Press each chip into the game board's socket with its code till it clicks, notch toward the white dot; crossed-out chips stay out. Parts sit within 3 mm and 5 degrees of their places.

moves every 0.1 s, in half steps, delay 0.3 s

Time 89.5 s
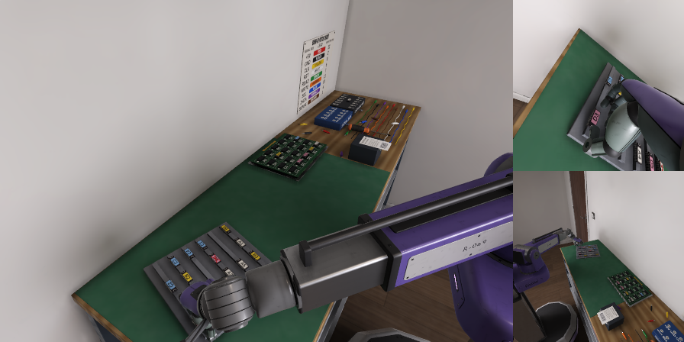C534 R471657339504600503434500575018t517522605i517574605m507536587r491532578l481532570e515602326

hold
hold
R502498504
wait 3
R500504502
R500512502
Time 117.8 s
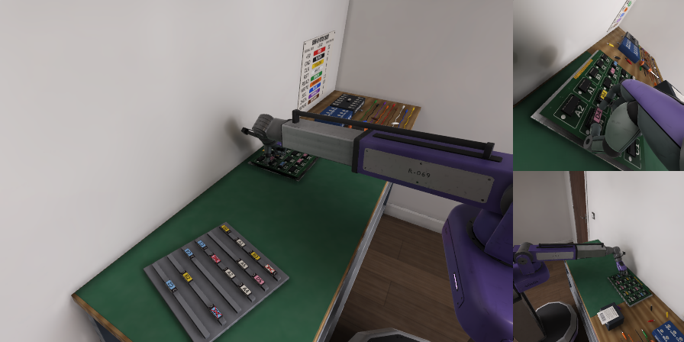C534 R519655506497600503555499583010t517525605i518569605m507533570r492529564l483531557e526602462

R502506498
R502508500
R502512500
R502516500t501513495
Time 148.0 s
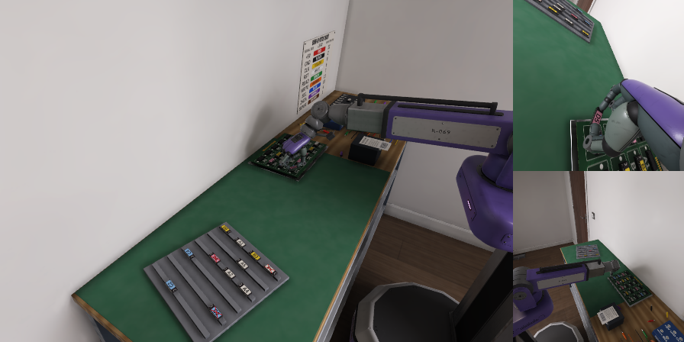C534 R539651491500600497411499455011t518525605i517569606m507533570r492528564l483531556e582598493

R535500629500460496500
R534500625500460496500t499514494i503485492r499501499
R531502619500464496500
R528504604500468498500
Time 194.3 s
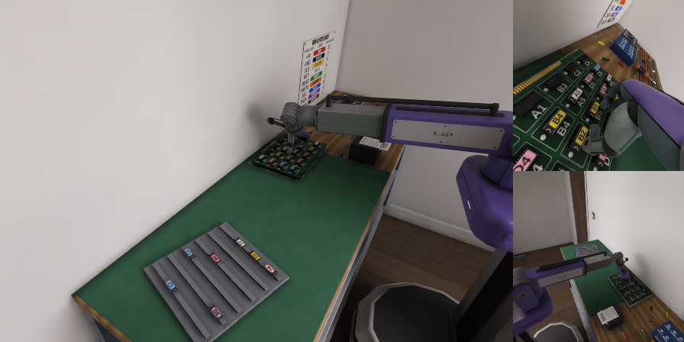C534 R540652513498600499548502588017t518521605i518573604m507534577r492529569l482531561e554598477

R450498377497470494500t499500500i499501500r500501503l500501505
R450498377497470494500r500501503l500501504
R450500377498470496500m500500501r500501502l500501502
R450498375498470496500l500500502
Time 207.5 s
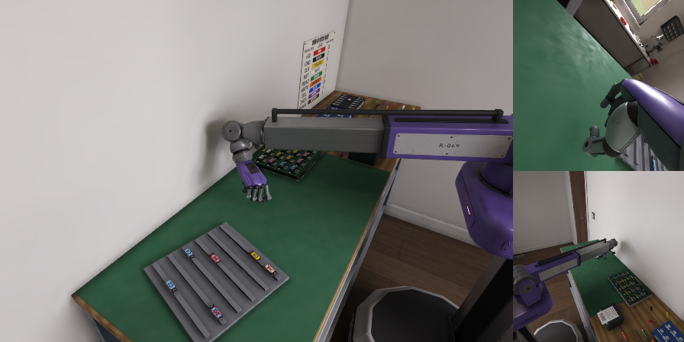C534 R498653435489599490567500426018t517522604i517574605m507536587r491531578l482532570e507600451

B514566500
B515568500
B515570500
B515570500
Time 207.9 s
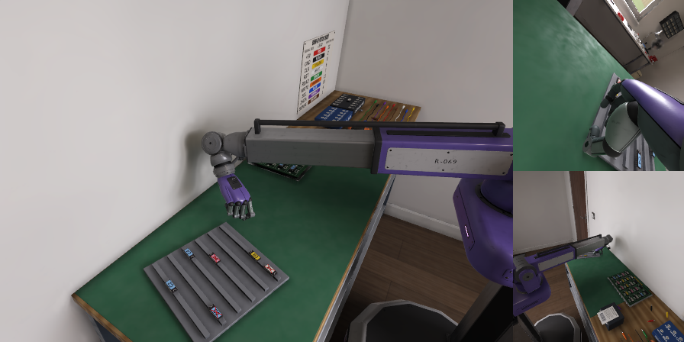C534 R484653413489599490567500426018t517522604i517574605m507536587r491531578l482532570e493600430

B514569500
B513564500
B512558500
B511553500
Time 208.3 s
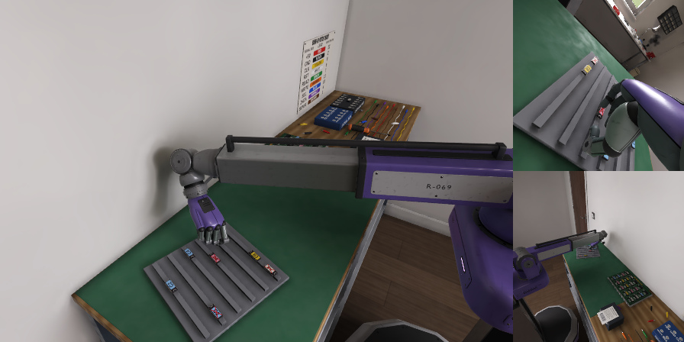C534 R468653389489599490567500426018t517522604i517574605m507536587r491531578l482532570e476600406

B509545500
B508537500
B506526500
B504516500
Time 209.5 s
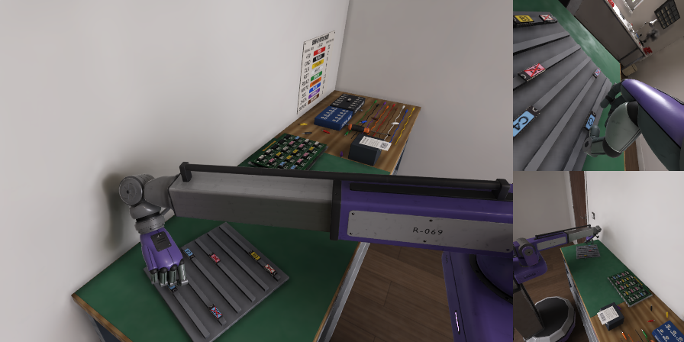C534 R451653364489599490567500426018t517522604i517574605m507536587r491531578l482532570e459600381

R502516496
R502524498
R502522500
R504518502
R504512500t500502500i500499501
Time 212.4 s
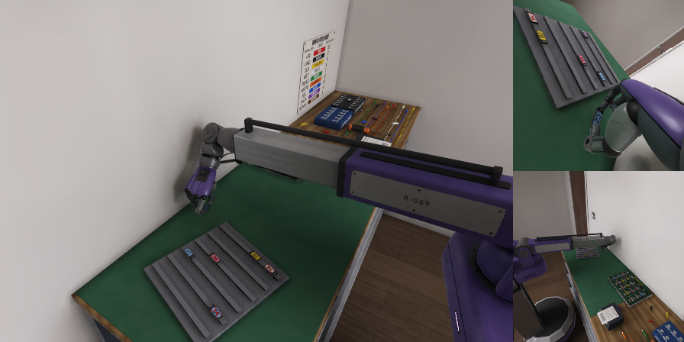C534 R465652431495600500459498409010t517525605i517569605m507532571r492529565l483531557e495599442

hold
Rt500510496i502489495m500500499r499500498l500500499
Rt499506497i501493497
R502498500
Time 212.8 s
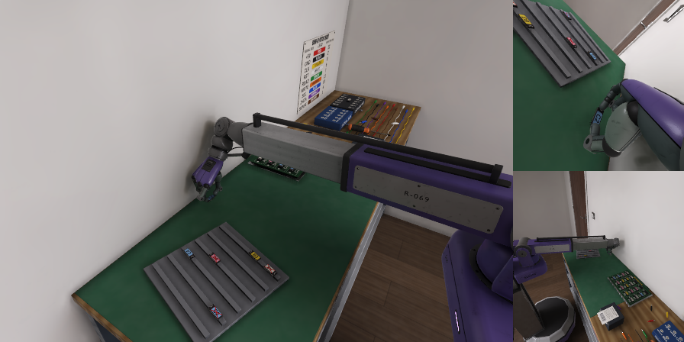C534 R465653441497600501445499417010t518526605i517569605m507532570r492529565l483531557e498600449

Rl501500501
hold
hold
R502498496
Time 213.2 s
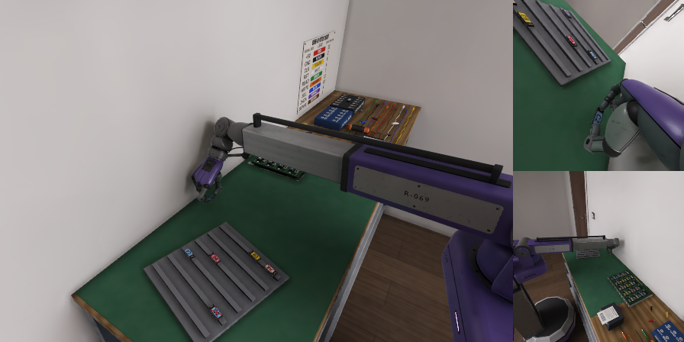C534 R465653441496600502445499416011t517525604i517569605m507532569r492529564l483531556e498600449

hold
hold
hold
hold
B499496500
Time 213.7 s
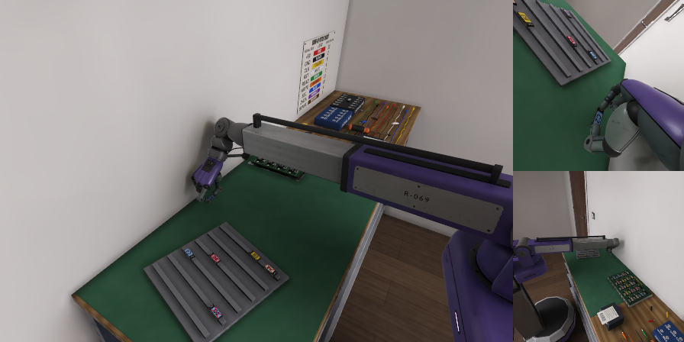C534 R465653440496600502445499416011t517525604i517569605m507532569r492529564l483531556e498600449

B498489500
B497479500
B495471500
B493463500
B492456500
B492449500
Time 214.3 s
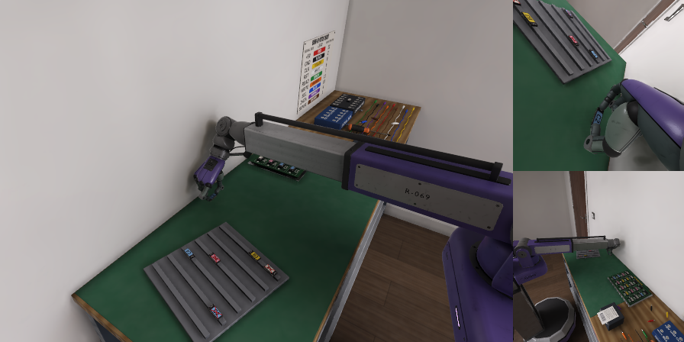C534 R468653445497600502445500416011t517525604i517569605m507532569r492529564l483531556e502600455

B490443500
B489438500
B488433500
B488429500
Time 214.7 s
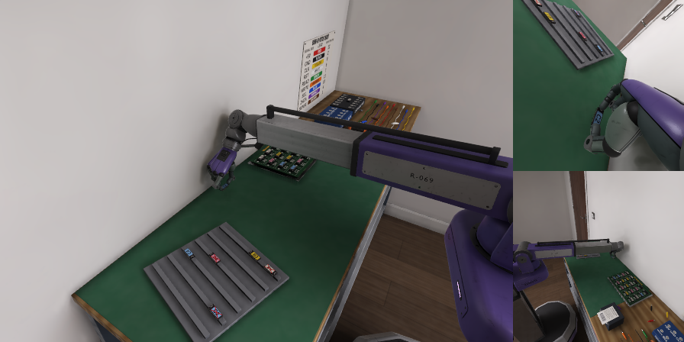C534 R479653462496600502445499416011t517525604i517569605m507532569r492529564l483531556e513600472

B488428500
B488426500
B488427500
B487427500
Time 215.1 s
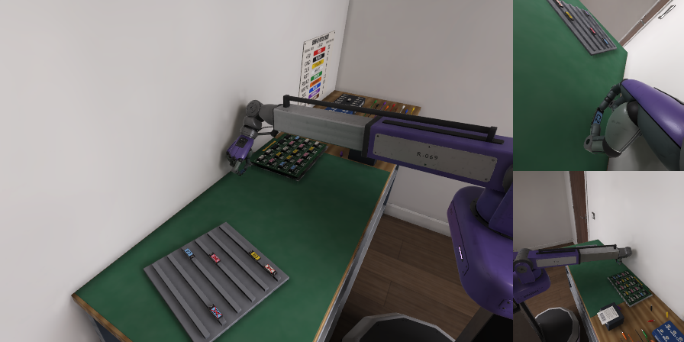C534 R494653485497600502445499416011t517525604i517569605m507532569r492529564l483531556e528600497

B487430500
B488432500
B489436501
B490440501
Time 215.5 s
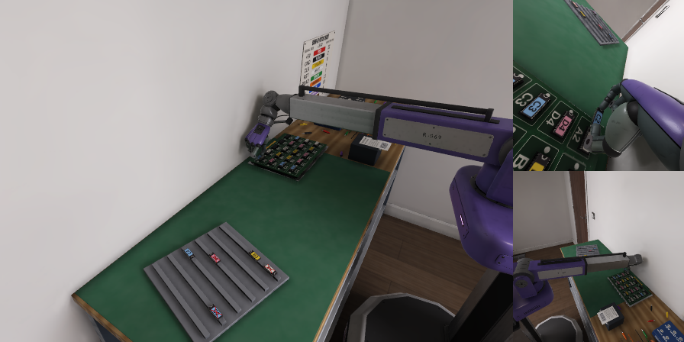C534 R510653512497600502445499416011t517525604i517569605m507532569r492529564l483531556e545600523

B491446500
B492453499
B493460500
B494468500
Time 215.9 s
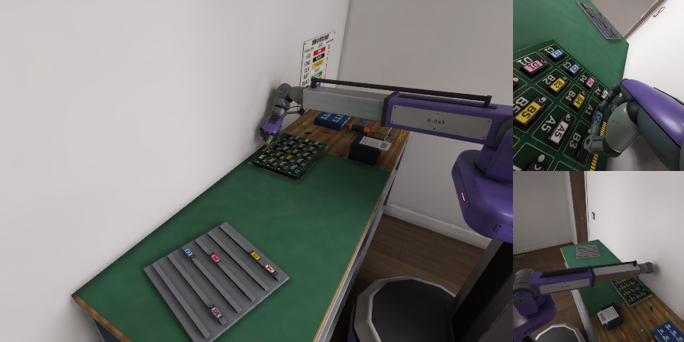C534 R524653534496600501445499416011t517525604i517569605m507532569r492529564l483531556e558600544

B496476500
B497484500
hold
hold
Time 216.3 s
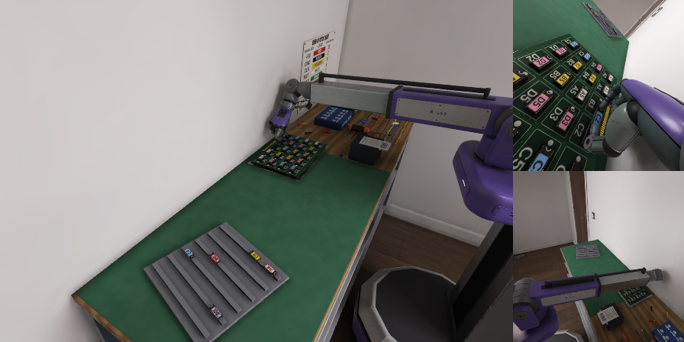C534 R532653547496600501445499416011t517525604i517569605m507532569r492529564l483531556e565600556

Rt500506498i501492496
hold
hold
R499508506498500498500
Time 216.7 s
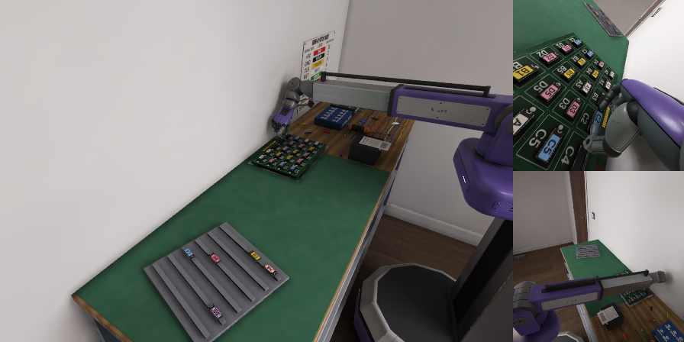C534 R534653550496600501445499416011t517525604i517569605m507532569r492529564l483531556e566600558

R495516513495498494500
R497516510
R500508504
R502504500
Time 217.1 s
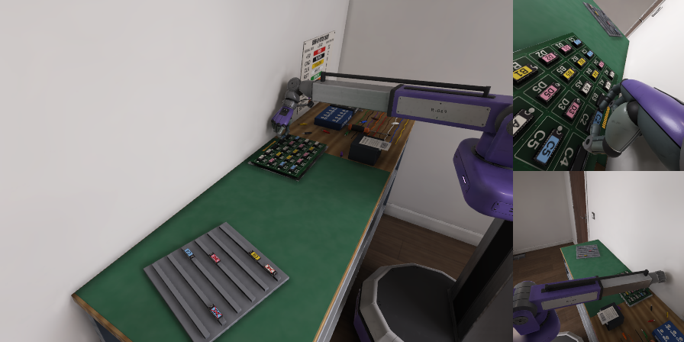C534 R533654550497600501445499416011t517525605i517569605m507532569r492529564l483531556e565602560

R502504500
R502508500
R502512500
R502516500
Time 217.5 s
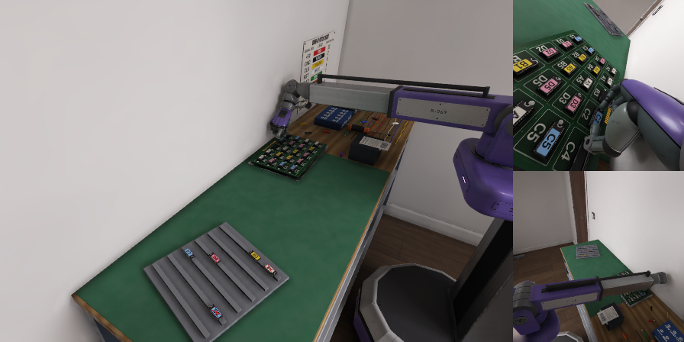C534 R533657551499600499446499416011t517525605i517569605m507532569r492529564l483531556e564604561

R502522500t500507498
Rt501508498i502490496
R502518500t501510497i501490498
Rt501512496i502488497
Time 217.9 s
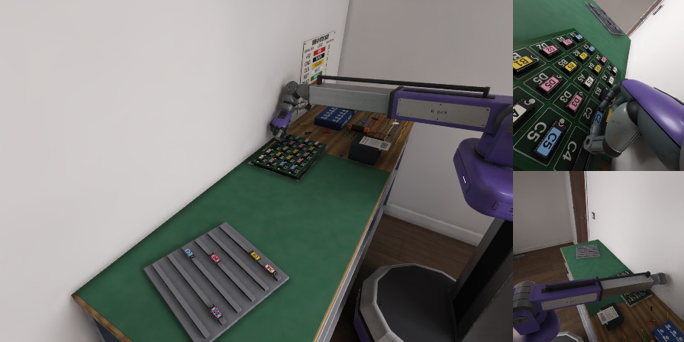C534 R533658551499600499446499416011t517525604i517569604m507532569r492529564l483531556e564605561

Rt501513496i502487497
Rt501514495i502486496
R504512500
R504504500
R502496500t501507498i501493498
R502490500t500500499i500500499r500500501l500500501
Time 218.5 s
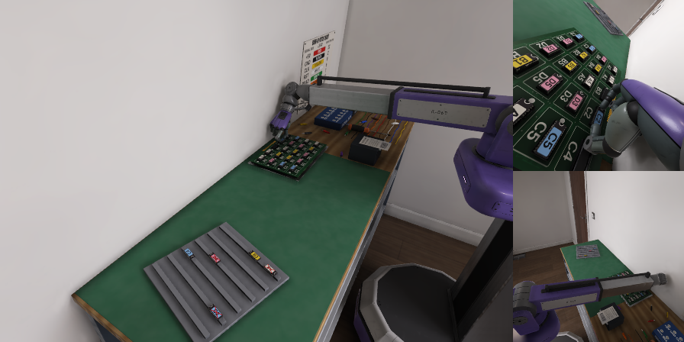C534 R533658551498600499446498416011t517525604i518569603m507532569r492529564l483531556e564605561

R502478496500502500500t500499499i500501499r500500501l500500501
R500462486500504500500i500501499r500500499l500500499
R495462452500514502500t499496501i499504501m500500505r500500503l500500504
R488474409502528502500t500497501m500501511r500501506l500500505
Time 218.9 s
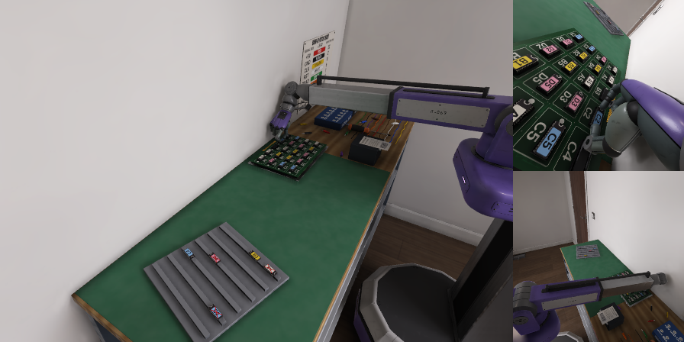C534 R533657551499600499446499416011t517525604i518569603m507532569r492529565l482531557e564604560

R482488377502540502500i499503502m500502511l500500507
R479494366502544504500m500503510l500501509
R479498366502544504500i500501501m499503507r500501503
R479498366502542504500r499501503l500501504
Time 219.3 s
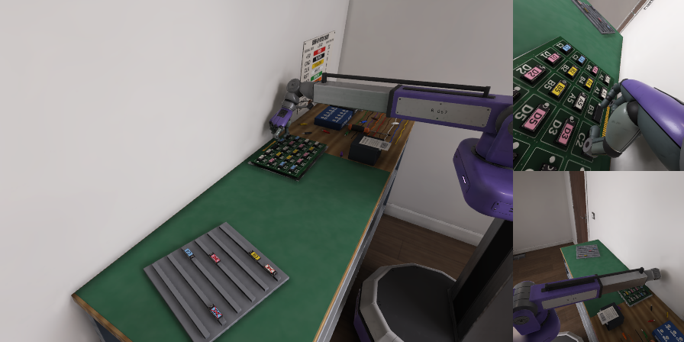C534 R530652535498600500432499427016t517522605i517573604m507533579r492529570l482531562e567599543

R479498364504544502500m500501503r499501503l500501502
R479498364504544502500r499501503l501501502
R479498366502544504500r500501503
R479498367502542504500
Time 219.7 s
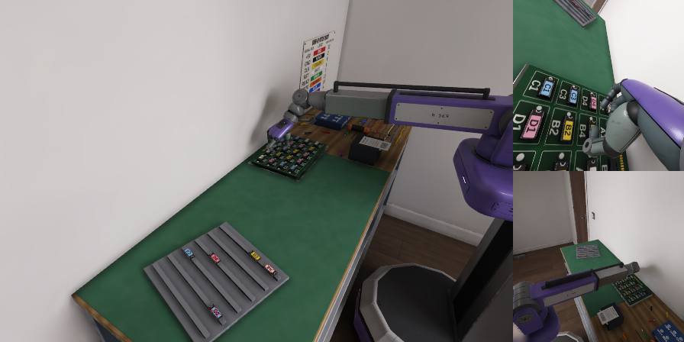C534 R524651508498600503413500451018t517522605i517574605m506536586r491531574l481532568e570598511

R479498366502542502500r500500502l501500501
R479498366502544502500l500500501
R479498366502544502500l500500501
R479498366504544502500l500500501
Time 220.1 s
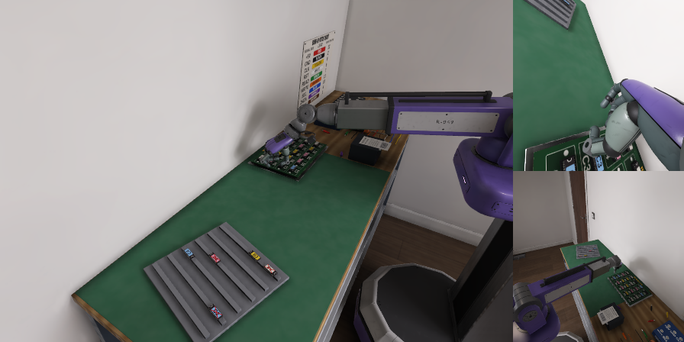C534 R519651480498600507402500480018t517522605i517574605m507536587r491531577l482532569e571598480

R477500366504544500500
R477498368502544500500
R477498366502544500500
R479498367502544500500
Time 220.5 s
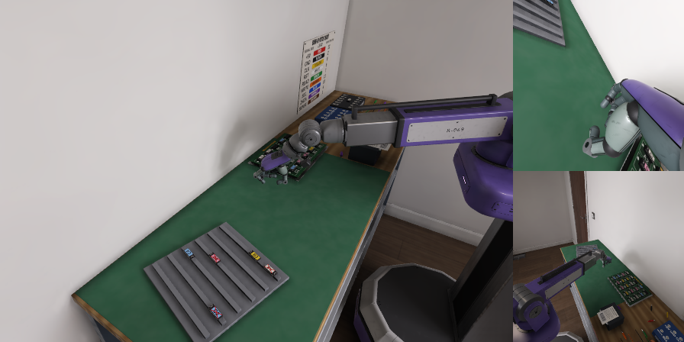C534 R514652453501600510401500510018t517522605i517574605m507536587r491531578l482532570e567598449

R477498368502544500500
R477498368502544498500
R477498366502544498500
R477498368502544498500
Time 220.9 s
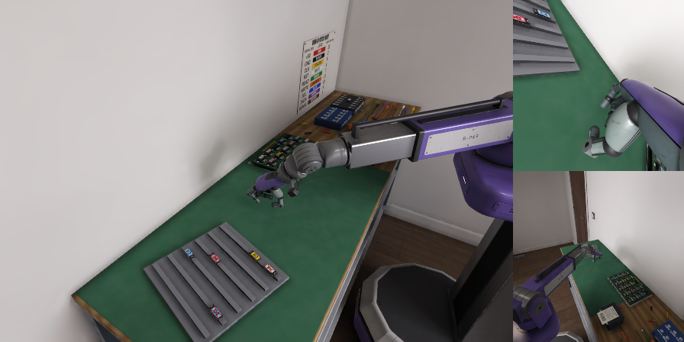C534 R509652425504599511409500540018t517522605i517574605m507536587r491531578l482532570e559598418

R478502376502542498500
R479510386502538498500
R487518417502528498500
R496522460
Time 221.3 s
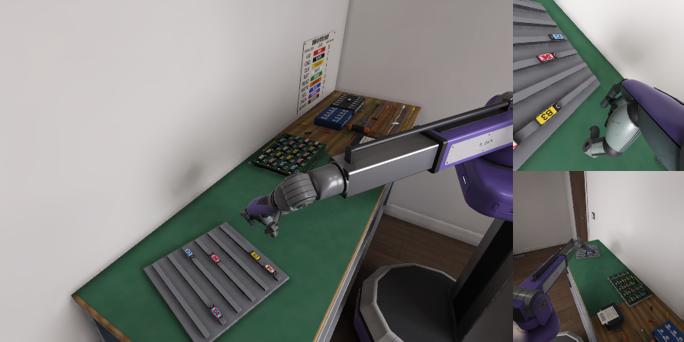C534 R504652398509599511425500566018t517522605i517574605m507536587r491531578l482532570e546599387

R499516490498504500500
R502508502
hold
R502498502
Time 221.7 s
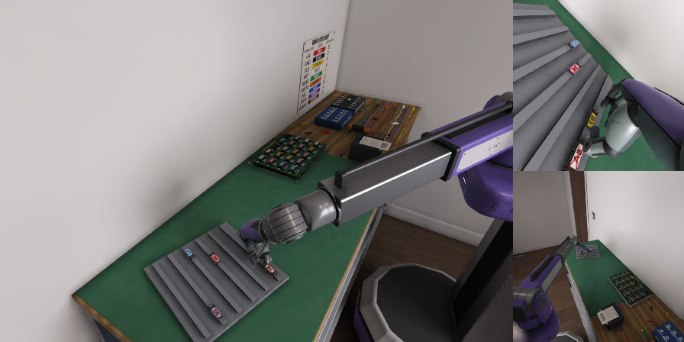C534 R502656387511599510434500575018t517522605i517574605m507536587r491531578l482532570e540603374

hold
hold
hold
R500498504
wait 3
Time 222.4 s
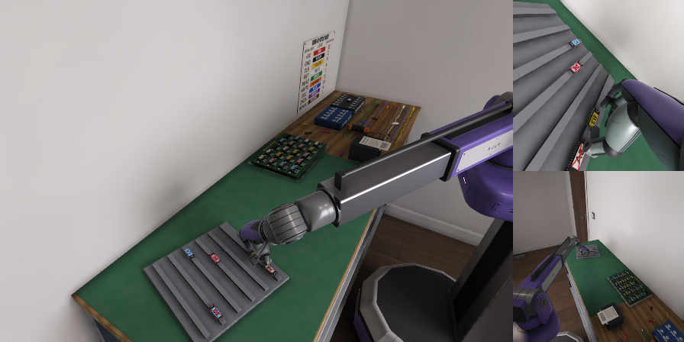C534 R502656387511599510434500575018t517522605i517574605m507536587r491531578l482532570e540603375

R502504500
R502510500
R502512500
R502508502t500502499i500499500
R502504502t500505499i500495500
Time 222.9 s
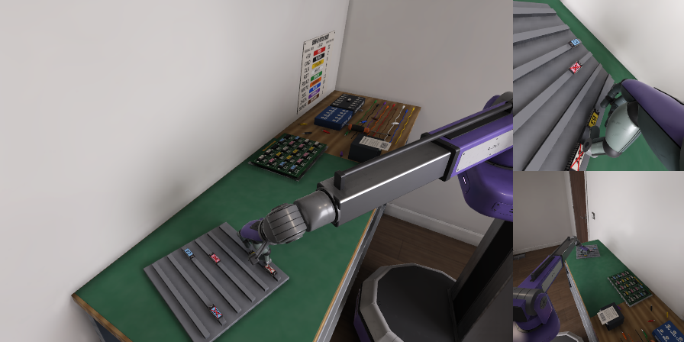C534 R502657387511599510434500575018t517522605i517574605m507536587r491531578l482532570e540604375

hold
Rt501504500i501495500
Rt500501500i500498500r500500499
Rt501506498i501493497m500499497r500499496l501500498
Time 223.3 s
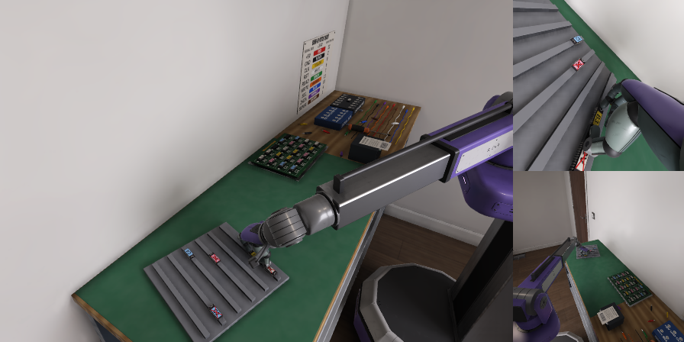C534 R502659387511599510434500575015t517524604i517571605m507536587r491531578l482532570e540605375

Rt500507497i501492496m500498496l502499496
Rt501504498i501495498m500498496r500499496
R502498500t501507498i501494498m500498496r500499496l501499496
R502490500i501493498m500499496r500499496
R502480502t500508497i501492497m500499496r500499496l501500497
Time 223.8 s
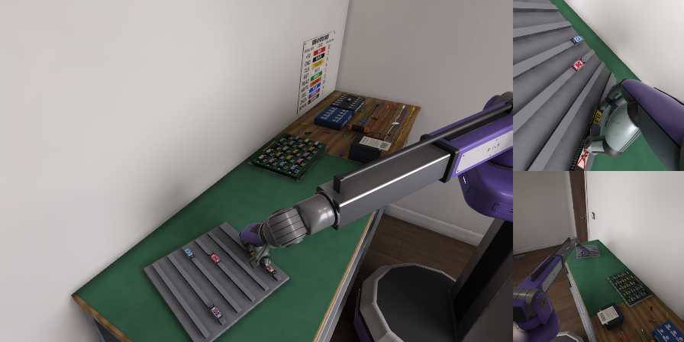C534 R502659387511599510434500575012t517525604i517569604m507534583r491530575l483531567e540605375

R503466512500496500500t500509497i501491497m500500497r500499496l501500498
R505460528500490500500t500510496i502490496m500500497r500499496l501500498
R512468567498478500500i502489496m500500497r500500496l501500498
R516480609498464502500t500508497i501492497m500499496r500500496l501500497
